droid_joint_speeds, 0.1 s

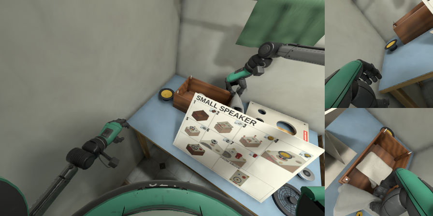R joints 100 57 -115 78 109 -61 -41, 512 -358 198, -21 -29 -94, 54 76 -35, 3, tips 16 25 124, 21 44 123, 6 42 122, -10 43 56, -22 42 51. L joints -33 31 -5 126 21 -24 0, 362 179 85, 38 -14 -91, -85 33 -41, 46, tips 15 -17 124, 21 -77 125, 4 -77 125, -12 -78 122, -28 -80 109. Torso joints 352. Base. Head 0 50. Camera 90 -11 625, 62 1 -79, 0 -100 -1

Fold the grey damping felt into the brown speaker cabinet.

[0.16, -0.36, -0.34, -0.17, 0.13, 0.09, 0.12, 1.00, 0.000, 0.000, 0.000, 0.000, 0.000, 0.000, 0.000, 0.000, 0.000, 0.000, 0.000, 0.000, 0.000, 0.000, 0.000, 0.00, 0.00, 0.00, 0.00, 0.01, 0.01, 0.00, 0.53, 0.000, 0.000, 0.000, 0.000, 0.000, 0.000, 0.000, 0.000, 0.000, 0.000, 0.000, 0.000, 0.000, 0.000, 0.000, 0.001, 0.000, 0.000, 0.00, 0.00, 0.00]
